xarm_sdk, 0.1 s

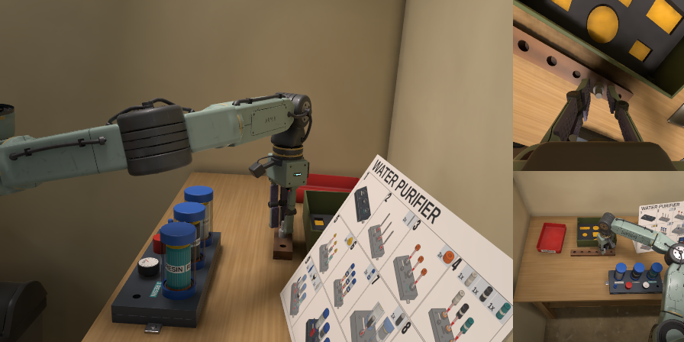R 795 62 55, 0 0 -100, 26 -96 0, 28. Base. Camera 530 -863 459, 20 94 -29, 98 -20 4
arm.set_servo_cartesian([795.3, 62.1, 55.4, 179.8, 0.1, 15.3])
arm.set_gripper_position(197)
base.move(0.0, 0.0, 0.0)

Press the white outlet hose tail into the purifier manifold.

arm.set_servo_cartesian([795.3, 62.1, 55.5, 180.1, -0.2, 15.3])
arm.set_gripper_position(0)
base.move(0.1, 0.1, 0.0)
